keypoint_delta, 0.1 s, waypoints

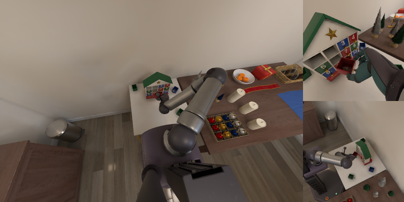R 76 783 492, -44 74 51, 75 0 66, 30, tips 15 15 124, 16 74 126, 7 45 63, -10 42 57, -22 42 51. Base. Camera 935, 0 87 50, 100 0 0

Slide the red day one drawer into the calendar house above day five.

R395461483556491562547492519t501519497i502482497m500500500r501500500l500500499 B500500500
